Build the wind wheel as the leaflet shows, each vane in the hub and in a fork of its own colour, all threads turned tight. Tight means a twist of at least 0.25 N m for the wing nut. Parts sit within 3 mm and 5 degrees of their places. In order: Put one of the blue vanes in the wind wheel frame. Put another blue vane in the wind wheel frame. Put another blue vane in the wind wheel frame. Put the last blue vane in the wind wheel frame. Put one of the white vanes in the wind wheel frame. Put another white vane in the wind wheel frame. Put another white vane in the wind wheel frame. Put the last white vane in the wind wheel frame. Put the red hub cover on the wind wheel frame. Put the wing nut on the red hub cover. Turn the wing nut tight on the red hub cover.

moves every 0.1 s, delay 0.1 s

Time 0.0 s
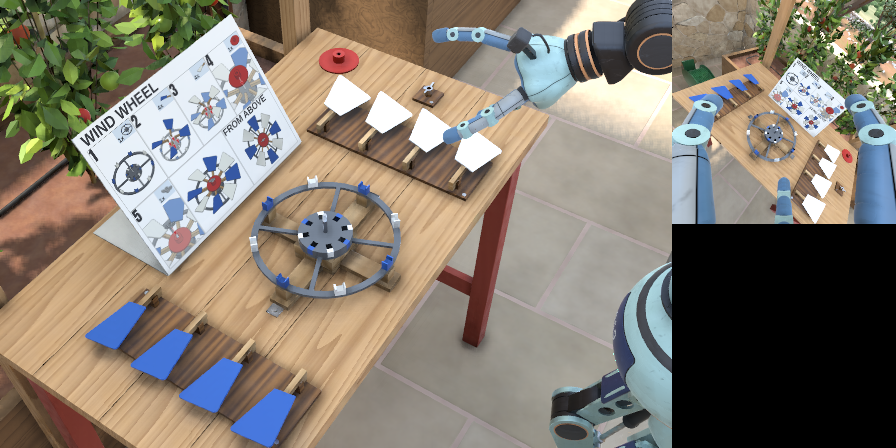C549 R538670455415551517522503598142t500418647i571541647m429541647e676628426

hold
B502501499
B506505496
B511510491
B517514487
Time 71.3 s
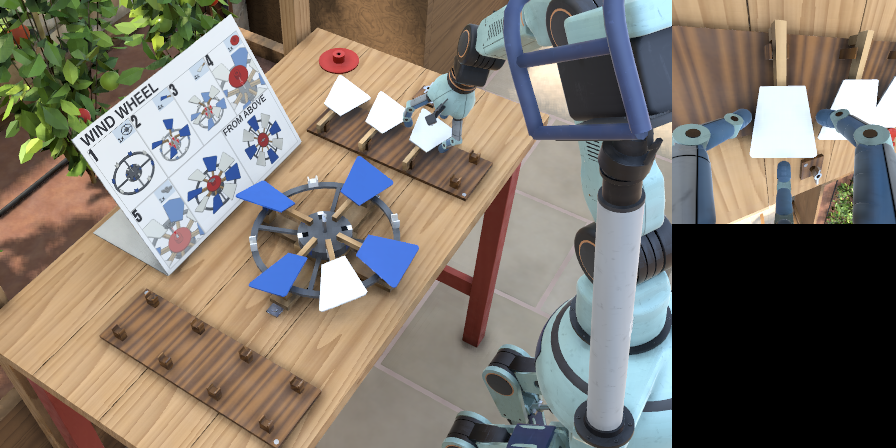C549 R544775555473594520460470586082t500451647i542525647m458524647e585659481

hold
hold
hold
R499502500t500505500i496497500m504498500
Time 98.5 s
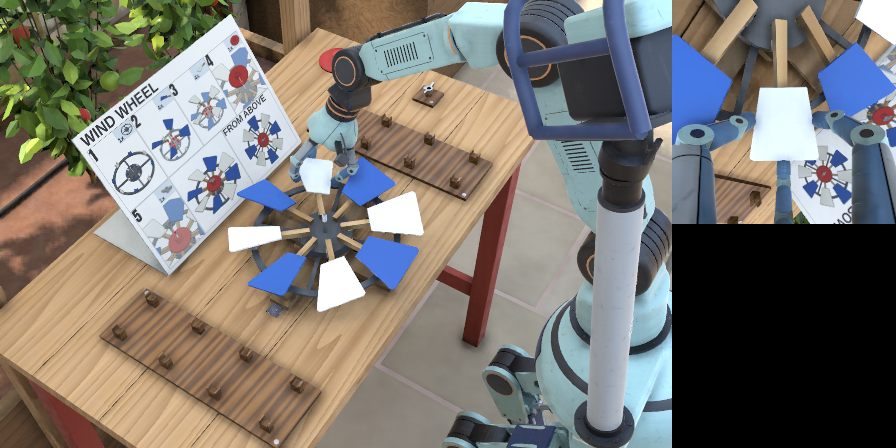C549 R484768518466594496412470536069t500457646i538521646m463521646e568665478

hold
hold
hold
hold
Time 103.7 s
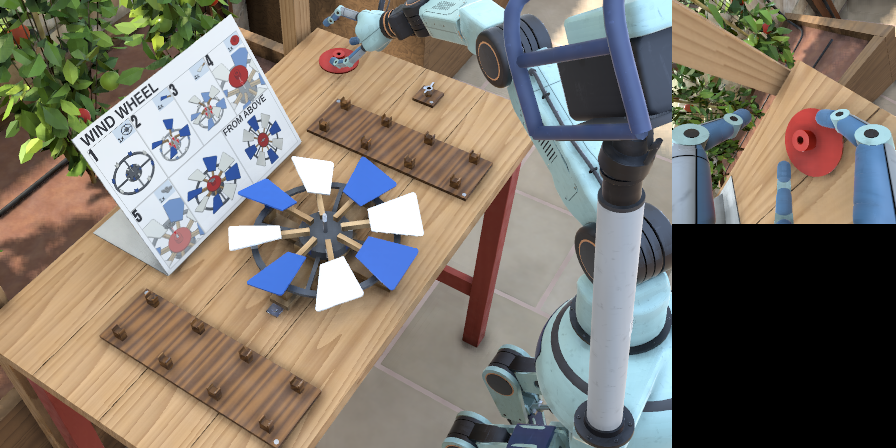C549 R495774627429557542549582471082t500450646i542525646m458524646e571706526

hold
hold
hold
hold
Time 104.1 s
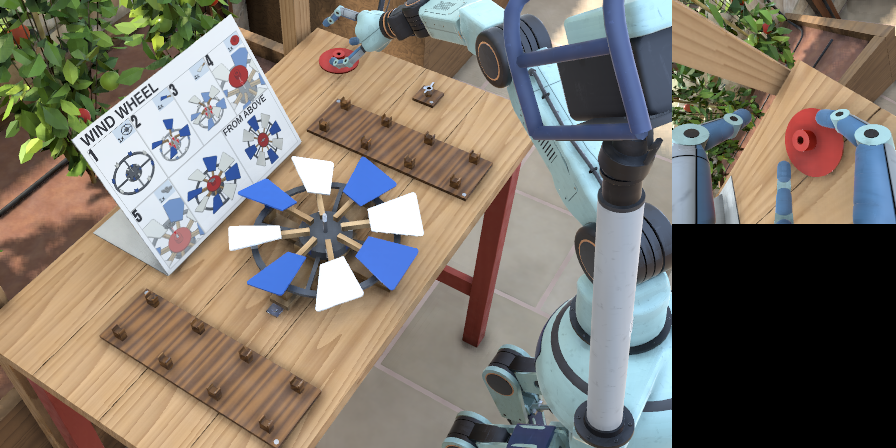C549 R495774627429557542549582471082t500450646i542525646m458524646e571706526

hold
R499503499500499500500t500512500i490494500m510494500
R498505499
R498507500500499499500t500512500i490494500m510494500
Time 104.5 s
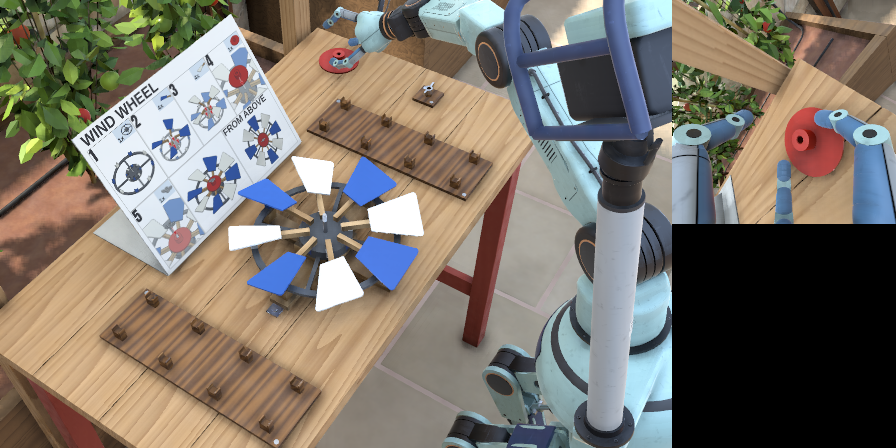C549 R495775627429557541549582471066t500459646i536521646m464521647e570706527

R499509500t500501500i498499500m502499500
R500509499t500504500i494497499m506497499
R500507500t500501500i499499500m501499500
R500506500t500505499i495497499m506497499
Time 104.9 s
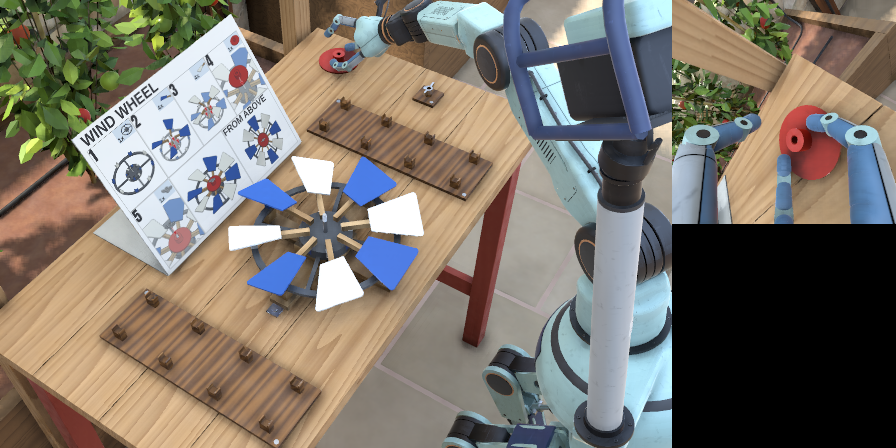C549 R495778627429557541550582472056t500463646i531518646m469518646e570708527

R500504500t500503500i499499500m501499500
R500502500i497498500m503498500
Ri500500501m500500501
Rt500502500i497498500m504498500
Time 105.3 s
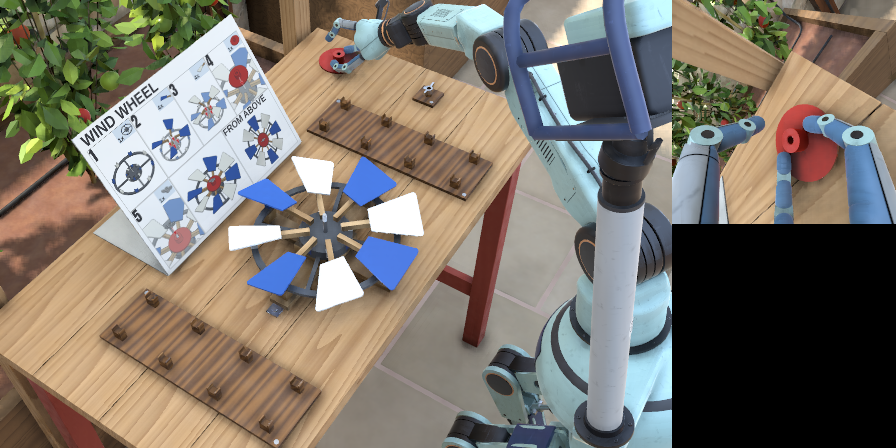C549 R495780627429557541550582472049t500467646i528516646m472516646e570709528

Rt500500501i501500500m499501500
Rt500505500i496497500m505497500
R500500500499501500500t500511500i490494500m509495500
R500501500t500512500
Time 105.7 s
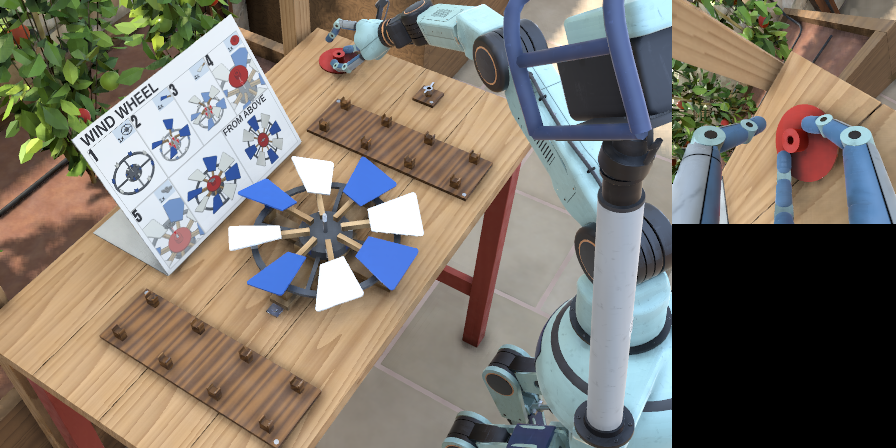C549 R495780627429558541550582471040t500472647i525514646m476514647e570709528

Rt500503499i497499499m503498499
Rt500505498i493497497m507496497
Rt500507497i490495495m511494495
hold
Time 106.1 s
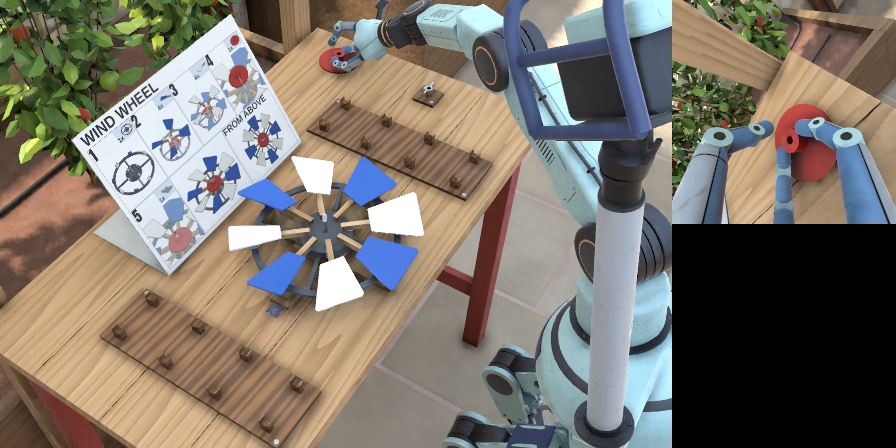C549 R495780627429558541550582470026t500481645i519510645m481509646e570709528

hold
hold
R500498500
R500497500
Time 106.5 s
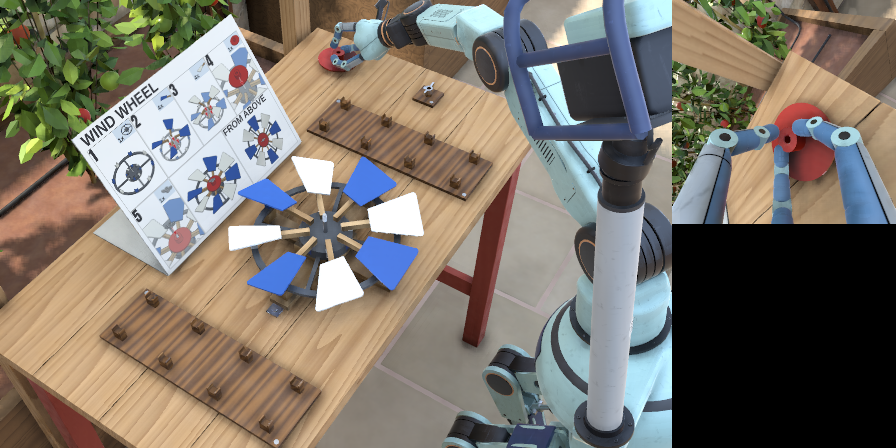C549 R495780627429558541550582470021t500485644i519508645m481507645e570709527

R500495500
R500493500
R500484500
R500474500
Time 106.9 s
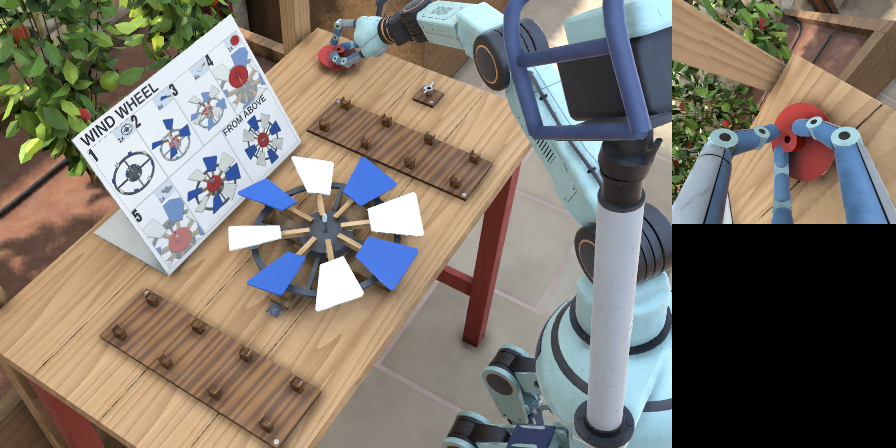C549 R495776627429558541550582470021t500485643i519508645m481507645e570707527

R501465498
R500460494500499500500
R499462482500497500500
R499468470500496499500
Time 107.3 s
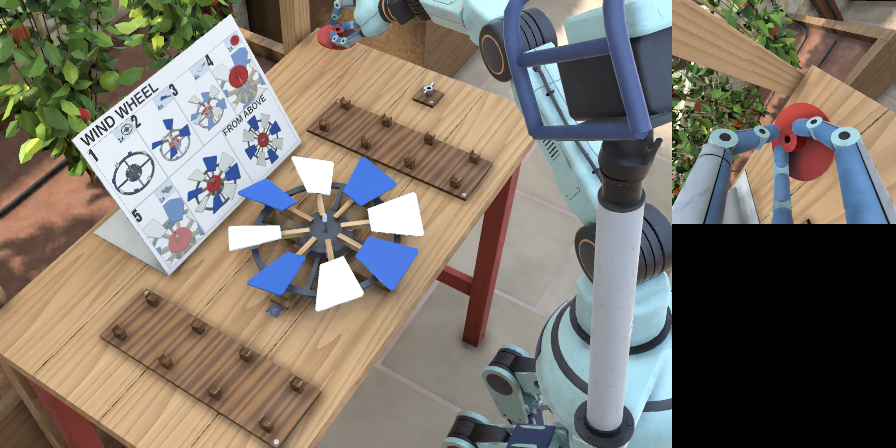C549 R495760623429558540550582472021t500485643i519508645m481507645e572697522

R498478456499494498500
R497488446499492498500
R496494441499492498500
R497497441499491498500
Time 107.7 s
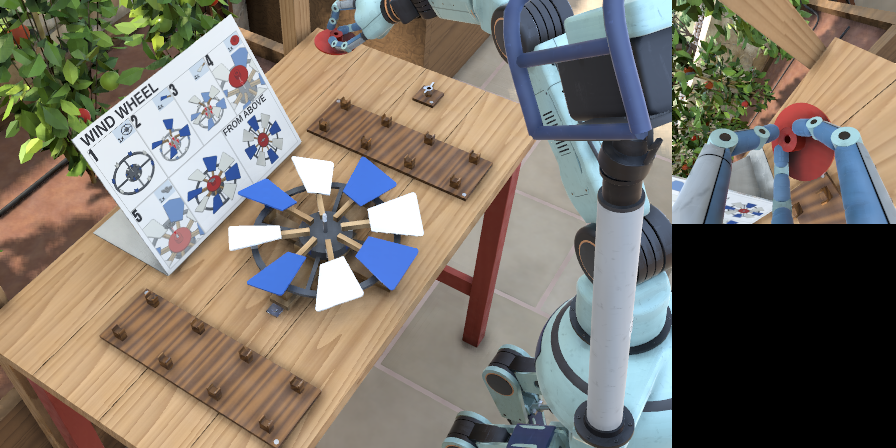C549 R494753601426559533554580476021t500485643i519508645m481507645e573680508

R497499440499491498500
R497499440498491498500
R496498439498490499500
R496498439499490499500
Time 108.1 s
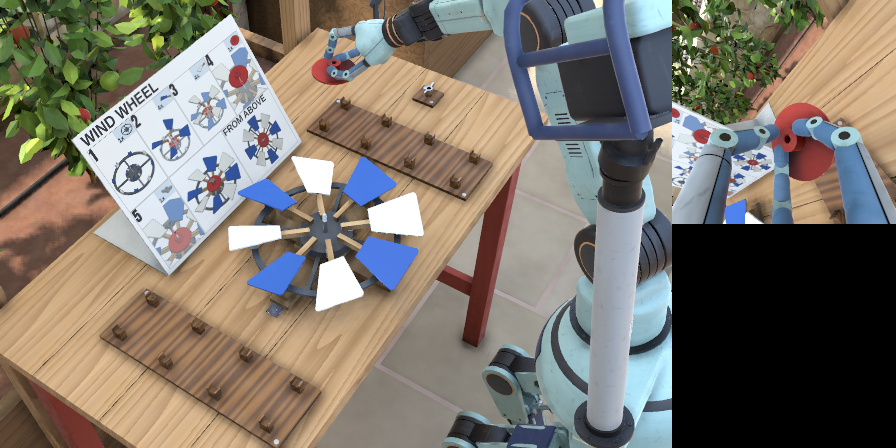C549 R493751574424561522559579483021t500485643i519508645m481507645e576669494

R496499440499491499500
R496499440499491499500
R497498441499491500500
R497498440499490500500
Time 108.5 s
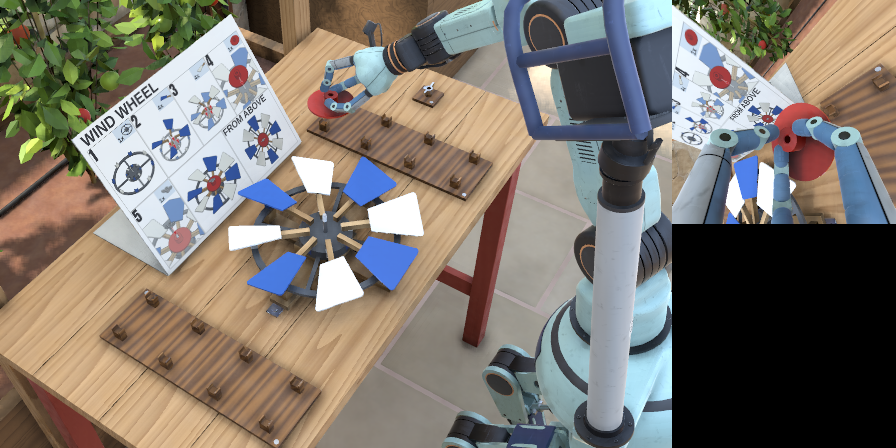C549 R492750547422561512561579490021t500485643i519508645m481507645e580661481

R496499440499490500500
R496499440500491501500
R496498440500491501500
R497498440499491501500
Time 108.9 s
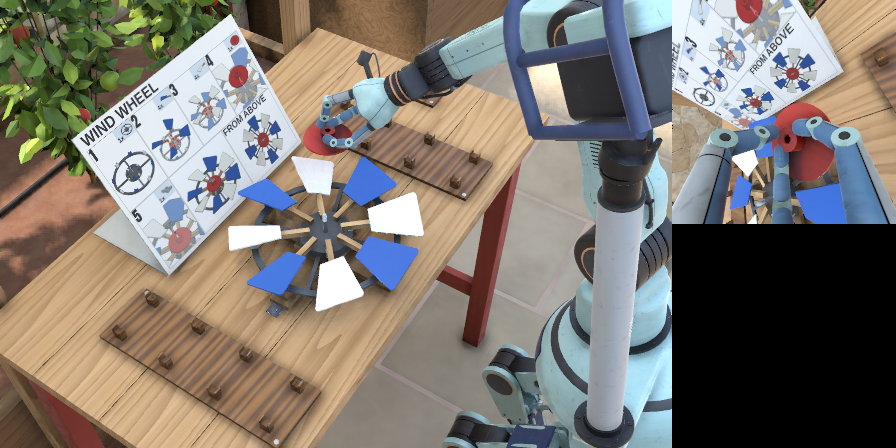C549 R491750521420560502560580499021t500485643i519508645m481507645e586656470

R497498440499491502500
R496498441499491502500
R496499445500491502500
R497500451500492502500
